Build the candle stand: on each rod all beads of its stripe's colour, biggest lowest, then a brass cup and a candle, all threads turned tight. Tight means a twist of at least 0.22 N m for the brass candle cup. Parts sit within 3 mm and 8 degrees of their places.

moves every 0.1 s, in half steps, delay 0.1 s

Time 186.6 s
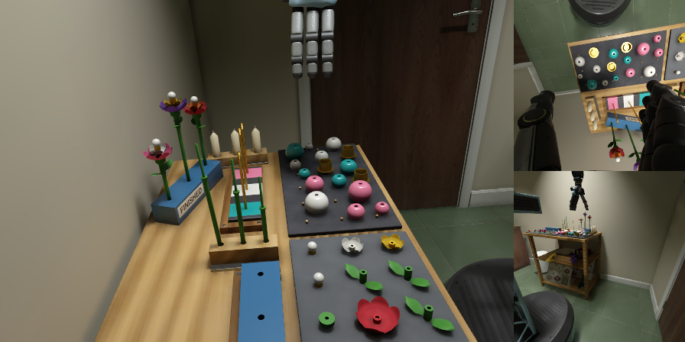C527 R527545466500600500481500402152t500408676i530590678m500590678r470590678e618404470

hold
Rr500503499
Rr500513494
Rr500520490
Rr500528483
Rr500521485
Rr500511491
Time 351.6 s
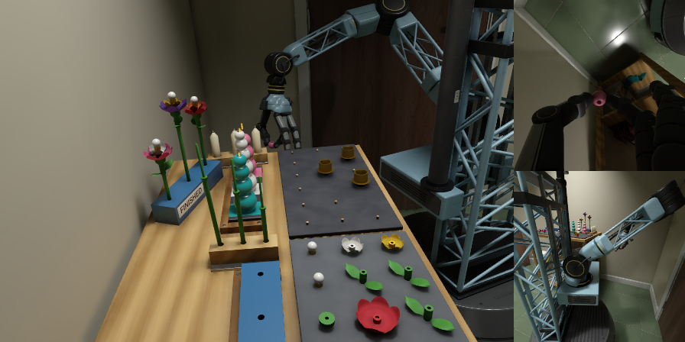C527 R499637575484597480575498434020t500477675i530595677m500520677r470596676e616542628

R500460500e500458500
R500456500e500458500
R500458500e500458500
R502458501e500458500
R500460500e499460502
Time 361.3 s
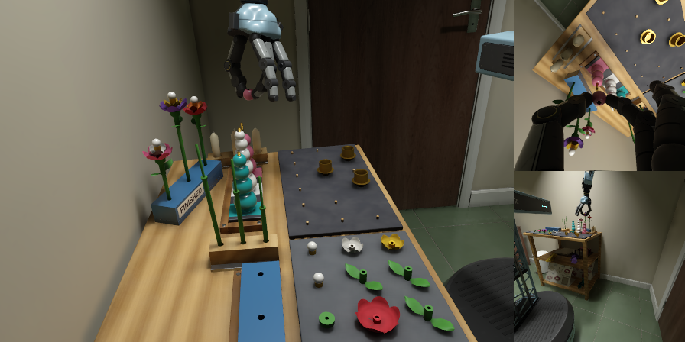C527 R487560458485597480575498434020t500477675i530595677m500520677r470596676e593459528

R472528471499498502500
R484518483
R491512491
hold
hold
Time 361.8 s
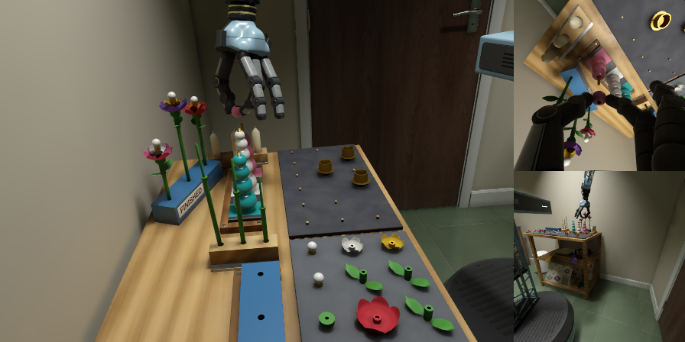C527 R482564454485597479576498435020t500477675i530595677m500520677r470596676e588463525

R501500498
R501500498
hold
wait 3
R503502504
R505506507
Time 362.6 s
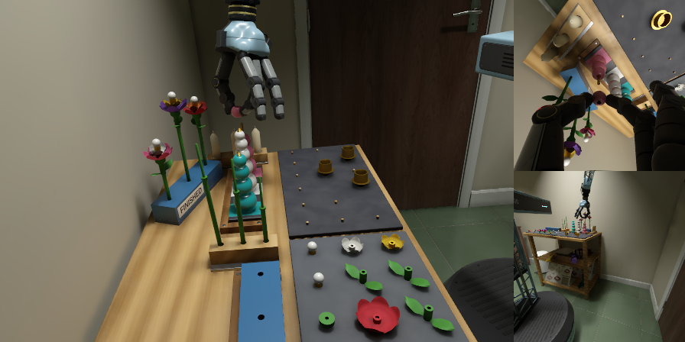C527 R482565454484597479576498435020t500477675i530595677m500520677r470596676e588463525

R508510511
R508514511
R505516507
R503518504
R500522500
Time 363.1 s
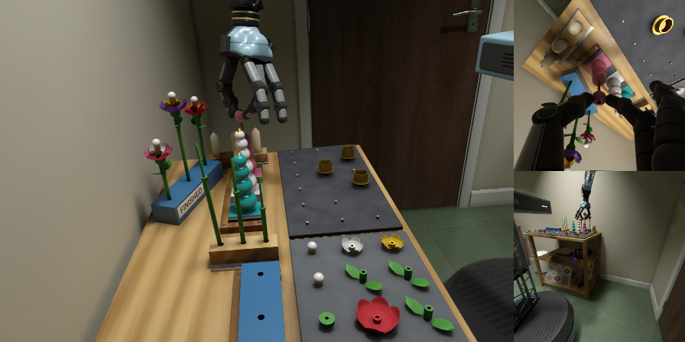C527 R484568456484597479576498435020t500477675i530595677m500520677r470596676e589464527

R500528500
R500532500
R502532501
R500524500
R500514500
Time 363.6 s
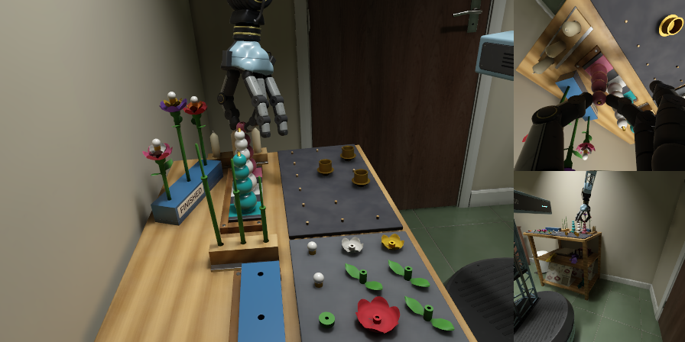C527 R484576456485597479576498435020t500477675i530595677m500520677r470596676e587468527

hold
hold
hold
Rt500509497m500486495
R502500501500502500500t500503499m500495499
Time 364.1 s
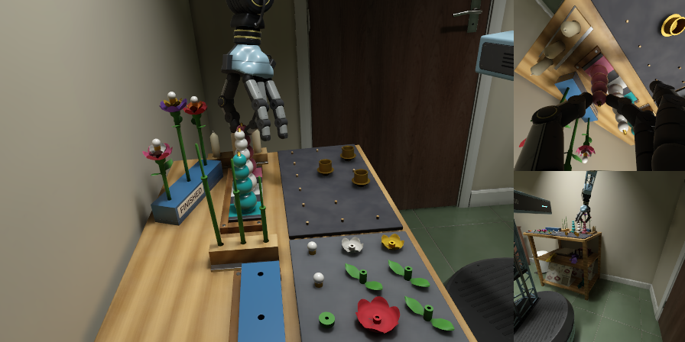C527 R484577456484597479576498435020t500477675i530595677m500520677r470596676e587468527

Rt500499500m500501500
R500500500502500501500
Rt500499500
R500498500500500500500t500499500m500501500
R502488501t500497500m500503500
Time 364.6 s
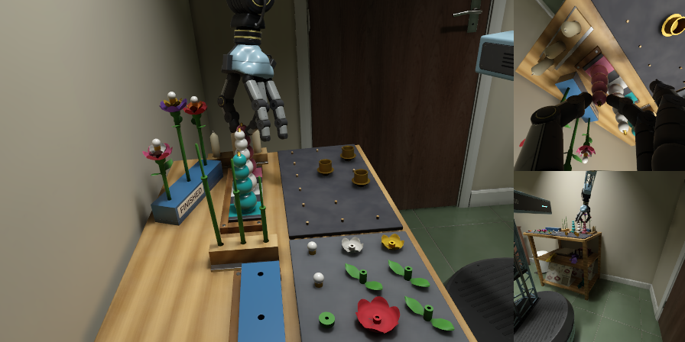C527 R484577456484597480575499434024t500475675i530595677m500522677r470596676e587468527

R502472501t500492500i500510495m500508500r500510495
R501448498500498500500t500491500i500517491m500509500r500517491
R503430499500496500500i500517490r500517490
R509432500501486498500i500514490r500516489
R521450499502472496500i500511491r500513490
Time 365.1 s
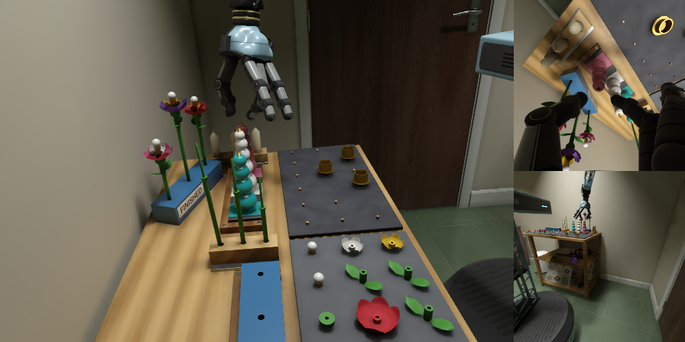C527 R485564456485597479578498438042t500466676i530613667m500532678r470614665e590462527

R533482496504454496500i500511491r500510492
R545510495506438496500i500508493
R552532494507428495500i500505496
R555540496509422495500r500502499
R556544494510420498500
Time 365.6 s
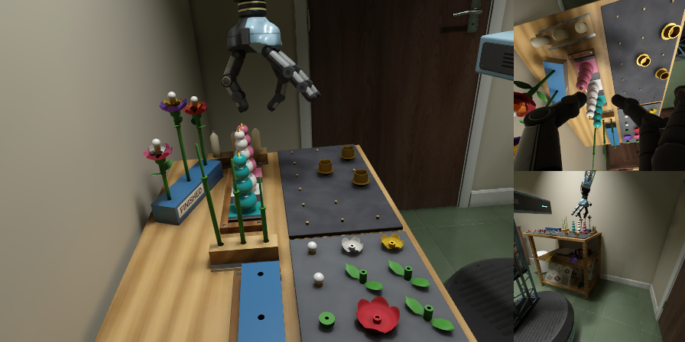C527 R496566455500598481599498489043t500465676i530624657m500532678r470624657e590469531

R557544493510420498500
R559544493510422498500
R557544493511422501500r500501499
R559542493510422503500
R562540493509420504500
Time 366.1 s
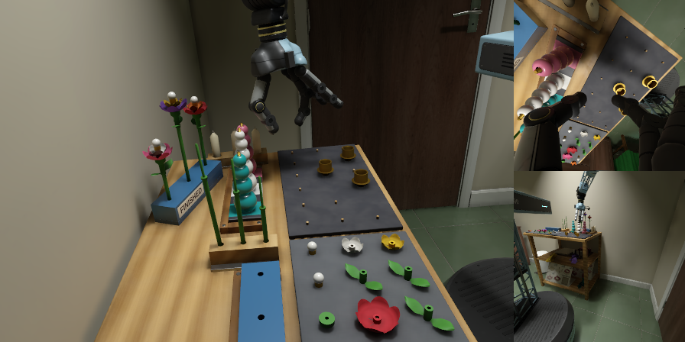C527 R512578454509599494581496558043t500465676i530624657m500532678r470623658e588475533

R561542494508420506500r500502498
R559542493508422506500
R557540493506426505500e505518516
R552538494504434506500e509516518
R541534498502450505500e508512515
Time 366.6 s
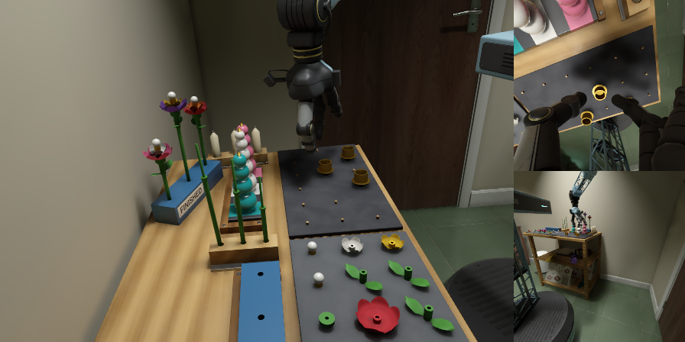C527 R527589453503600504526495597043t500465676i530624657m500532678r470623659e590478536

R528526498500466504500
R514518498499482502500
R504510500
hold
R500500500
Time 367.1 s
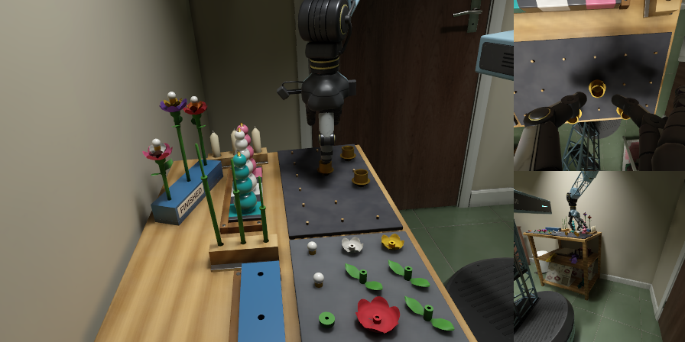C527 R530593452500600505509495599043t500465676i530624657m500532678r470623659e590479538

hold
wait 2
R499518497t500503500m500498500r500502498
R499536497t500506500m500494500
R499542497t500509500m500491500
R500534500t500511500m500489500
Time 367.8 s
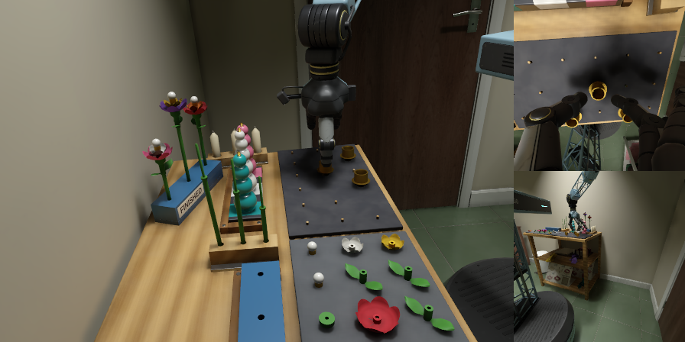C527 R530598452500600505510495599036t500469675i530624657m500529678r470622659e589483537

R500520500t500511500m500489500
R500508500t500501499i500499501m500498499r500502498
Rt500503498i500494505m500492496r500499500
Rt500506497i500493506m500486494r500495504
Ri500492506m500487496r500493506
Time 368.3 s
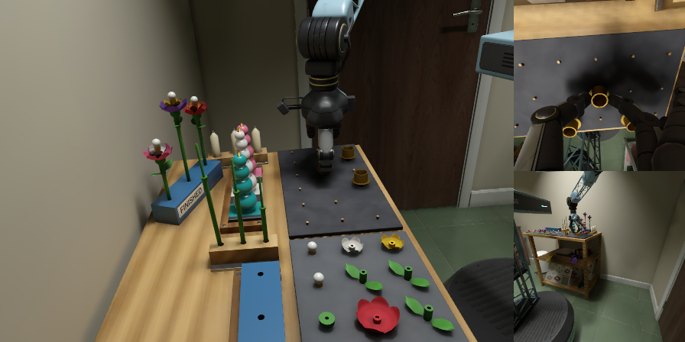C527 R530602452500600505510495599025t500474675i530621660m500523677r470619662e588484537

Rt500508497i500492506m500487496r500494504
R500496500t500508498i500492506r500495503
R499488497502498501500i500492505r500496503
R494472495502488501500i500492505r500492505
R486458488500476500500i500492505r500493504
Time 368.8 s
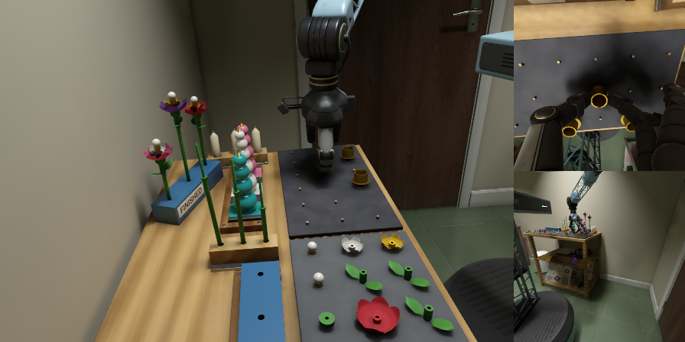C527 R530600452500600505508495600024t500474675i530609669m500522677r470610669e588482536

R471442481500460500500i500492505r500498501
R461432474500444500500i500492505r500497501e491488482
R452422465500432500500i500494503r500496502e486490478
R449422464500426500500e482492473
R447420463500422500500i500498501r500495502e481490471
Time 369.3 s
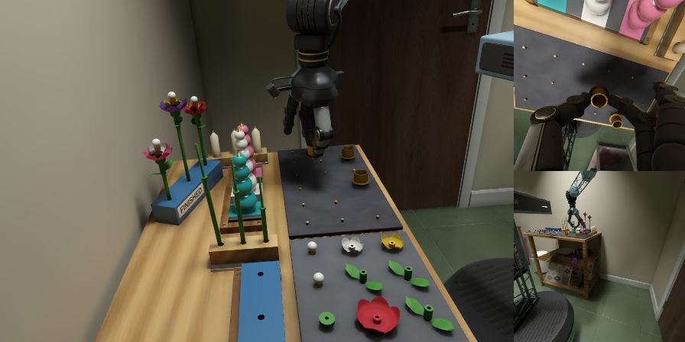C527 R520583445498600505462495593024t500474675i530598675m500522677r470601674e586479532

R447420463500422500500i500497501e479494470
R447420463500422500500
R445422462500422500500r500497501
R445428462499424502500
R447436463499426502500
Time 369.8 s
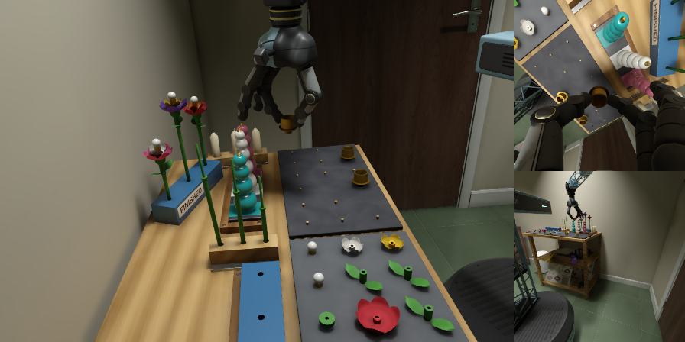C527 R506563435496600502411495545024t500474675i530594676m500522677r470596676e580478523

R446454464502430501500
R445474462502436501500
R445496462499442502500
R447508463499446502500
R452512467501452503500
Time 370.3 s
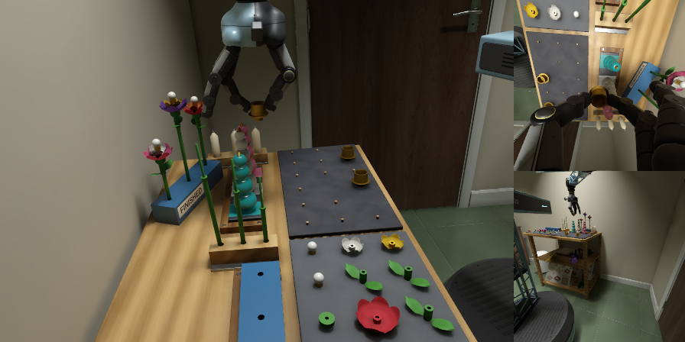C527 R492555425495600499401495487024t500474675i530594676m500522677r470595676e571483511

R458512468501460503500
R470510479499472502500
R481506488499482502500
R492500494
hold
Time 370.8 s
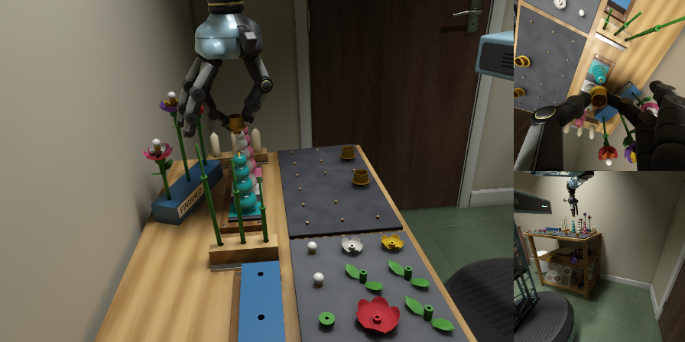C527 R483558419495600498408495460024t500474675i530594676m500522677r470595676e567487504

R500498500
hold
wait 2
R502500501500498500500
hold
hold
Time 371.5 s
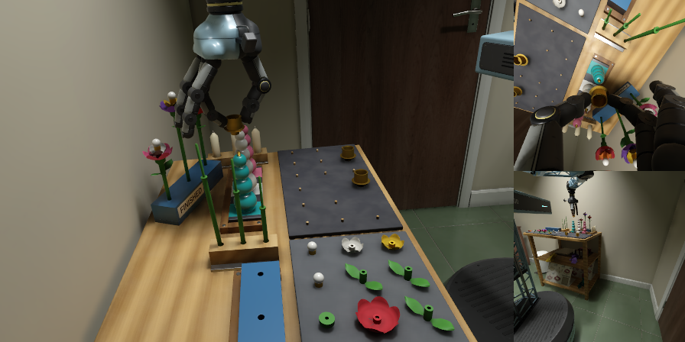C527 R483558419495600498409495460024t500474675i530594676m500522677r470595676e567487504

R500498500
hold
R502504496
R504510493
R505518489
R504524487
R504526487
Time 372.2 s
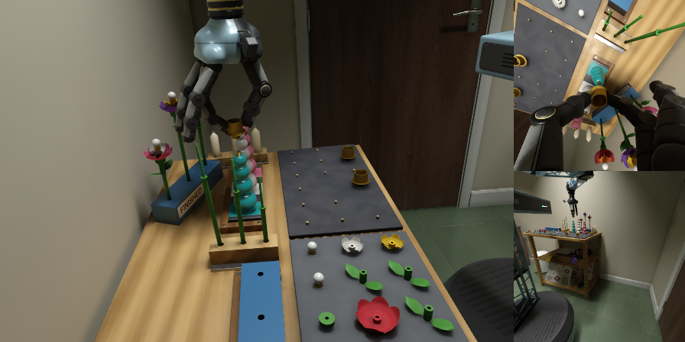C527 R484560417495600498409494459024t500474675i530594676m500522677r470595676e566489503

R504524491e495518497
R504518496
R503514499
R500510500
R500508500
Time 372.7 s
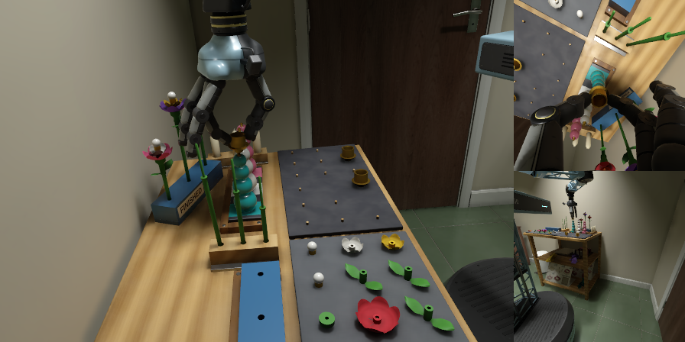C527 R484566415495600498409495460024t500474675i530594676m500522677r470595676e566492503

hold
R503502499
hold
hold
R503502499500534500500
R503502499500568500500
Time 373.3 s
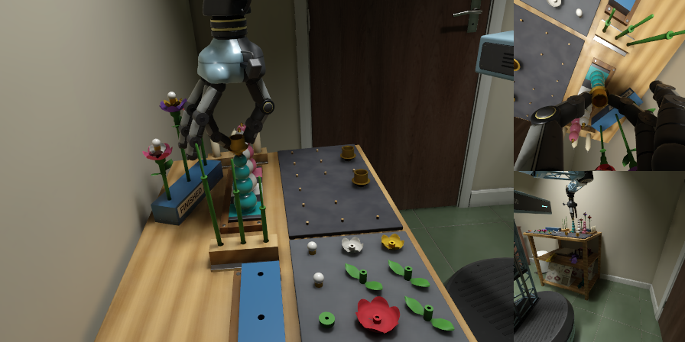C527 R484567415495600498406494467024t500475675i530594676m500523677r470595676e566491503

R503502499500582500500
R503502499500584500500
R503502499500584500500
R503502499500584500500e497492487
R503502499500586500500
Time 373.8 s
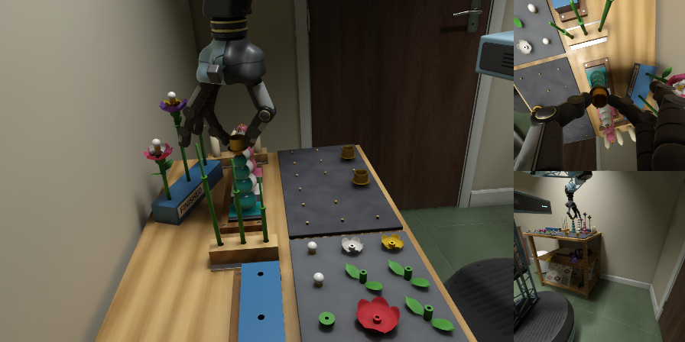C527 R484567415495600502409494541024t500475675i530594676m500523677r470595676e565487499

R503502499500586500500
R501502498500586500500
R501502498500586500500
R501502498498586499500
R501502498500588500500
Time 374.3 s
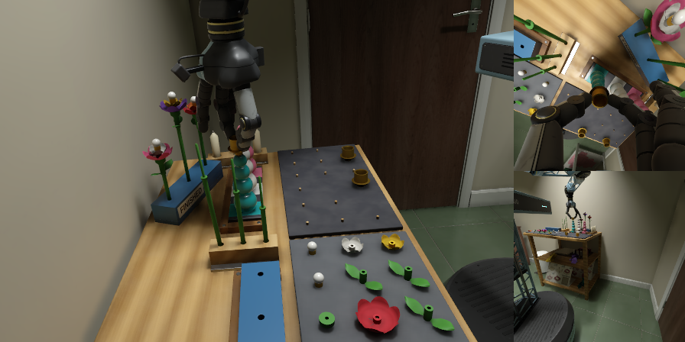C527 R484567415498600505464495593024t500476675i530594676m500523677r470595676e565483495

R501502498501590498500
R501502498501590498500
R501502498500588500500
R501502498500588500500
R500502500500590500500
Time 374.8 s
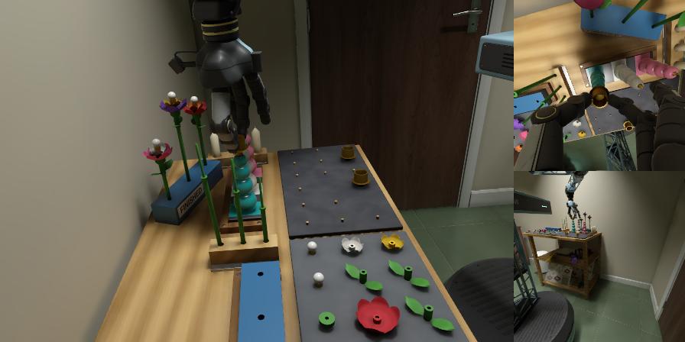C527 R484567415502600505542495591024t500476675i530594676m500523677r470595676e565480491

R500502500500590500500
R500502500500590500500
R500502500500590500500e503492499
R500502500500590500500
R500502500500590500500
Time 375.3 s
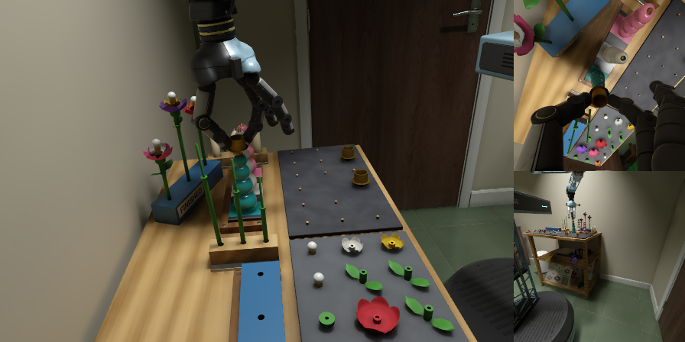C527 R484567415505600502595495532024t500476675i530594676m500523677r470595676e565477490

R500500500498590499500
R502502501498590499500
R502502501500590500500
R502500501500590500500
R500500500500588500500
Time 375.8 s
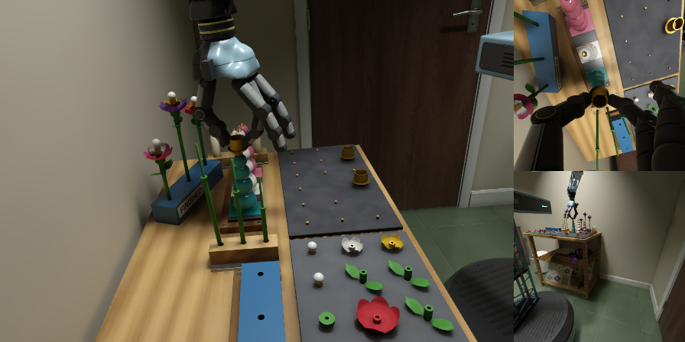C527 R484567415504600498588495452024t500475675i530594676m500523677r470595676e567471489

R502502501498572499500
R500500500500538500500
hold
hold
Rt500506498m500490497
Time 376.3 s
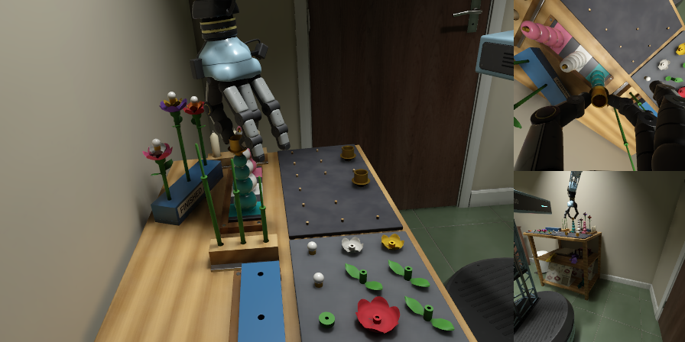C527 R484567415503600496568495427024t500475675i530594676m500523677r470595676e568468489

R500502500t500502499m500496499
R500502500500498500500t500499500m500501500
R500502500500492500500
R500502500500462500500t500499500
R501500498500430500500t500499500m500501500
R501500498500414500500t500497500m500502500
R501498498500412500500
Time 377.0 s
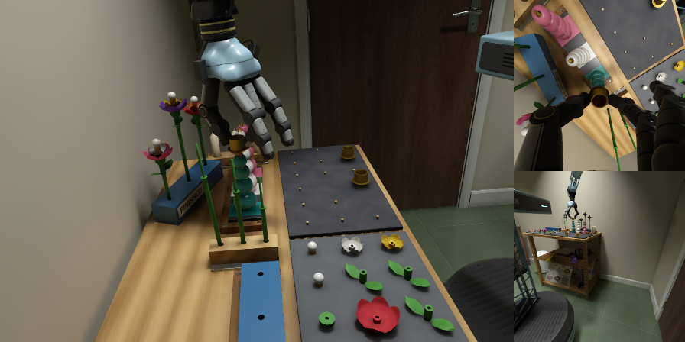C527 R484567415504600498589495454029t500473675i530594676m500525678r470595676e567472489

R502500501500412500500i500506497r500505497
R500500500500412500500i500516491m500502500r500517491
R501500498500412500500t500499500i500520488r500520488
R501500498500412500500i500519488r500517490
R501498498500412500500i500515489r500513491
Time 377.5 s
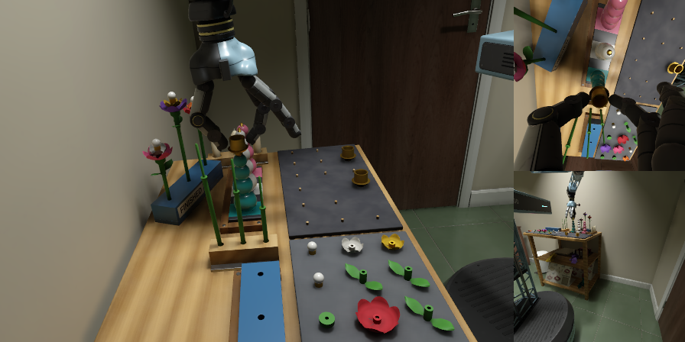C527 R484567415505600501594495533033t500470675i530611667m500528678r470611667e565478490

R503498499500414500500i500510493r500510493
R503500499502414501500t500499500i500506495r500506495
R503500499501412503500r500503497
R503500499500412500500r500502498
R503500499500412500500r500504497
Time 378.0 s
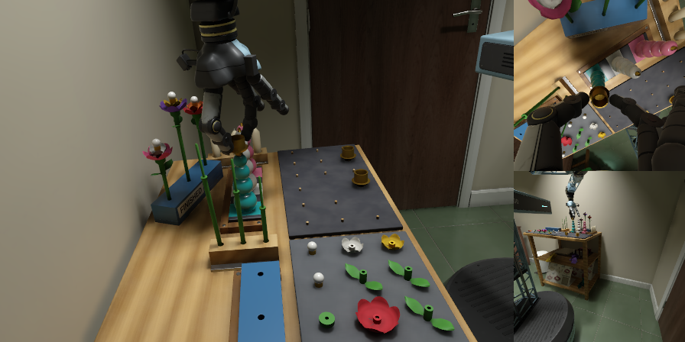C527 R484567415502600505542495591035t500469675i530624657m500528678r470622660e565481492

R502500501500412500500
R503500499500412500500r500502498
R502498501500414500500
R502500501500414500500
R502498501500414500500
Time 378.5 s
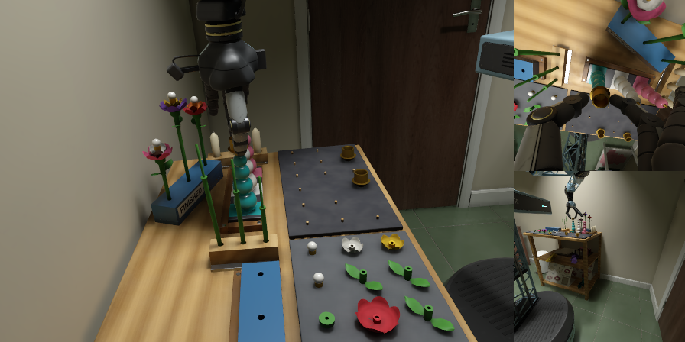C527 R484567415498600505464494593035t500469675i530624657m500528678r470625657e565484495

R504500502500414500500
R502500501500414500500e503522521
R502500501498416499500
R501500503500416500500
R502498501500416500500
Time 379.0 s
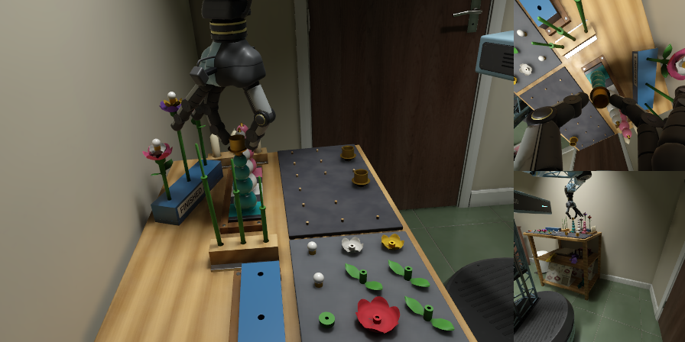C527 R484567415495600502409495540035t500469675i530624657m500528678r470625657e565488500

R502500501500436500500
hold
R500500500500494500500
hold
Rm500501500
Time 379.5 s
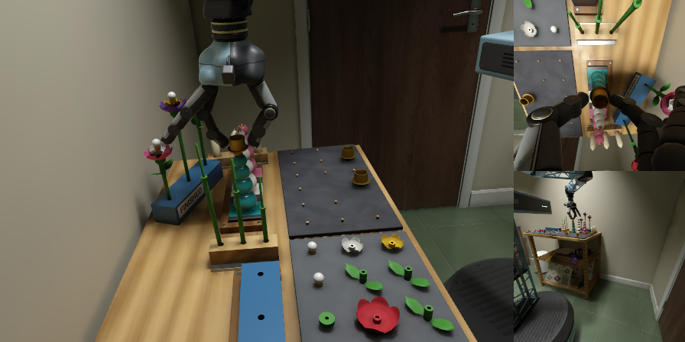C527 R484567415495600500400495504035t500469675i530624657m500528678r470625657e565490501

R500498500t500503500m500497500
R497496501t500506500m500494500
R497496501500502500500t500510500m500490500
Rt500501500m500499500
R500500500499502502500t500502499i500498502m500496498r500498502
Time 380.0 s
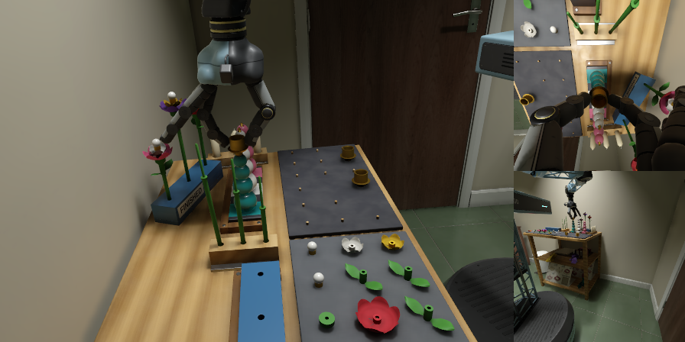C527 R484567415495600501400495505027t500474676i530624657m500524678r470625657e565490501

R500500500499504502500t500505498i500493506m500490496r500493506
R502500501500524500500t500508497m500487495
R501500498500554500500t500508497i500492506m500488496r500492506
R501498498500576500500t500509497i500492506m500487496r500492506
R501498498500584500500i500492506r500492506
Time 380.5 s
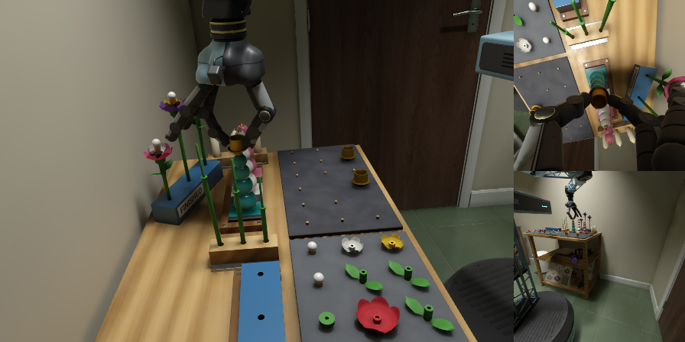C527 R484567415495600502408494539025t500474675i530615665m500523677r470615665e565487499

R501498498500586500500i500492505r500492505
R501498498500586500500i500492505r500492505
R500498500500586500500i500492505r500492505e496494485
R499498497500586500500i500492505r500492505
R499498497500588500500
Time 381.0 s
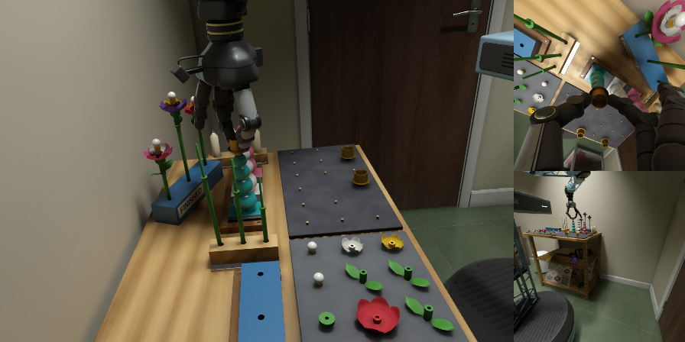C527 R484567415498600505462495593025t500474675i530603673m500523677r470603673e565484495

R499498497500588500500
R498498499500588500500
R498498499500588500500
R498498499500588500500
R498498499500588500500
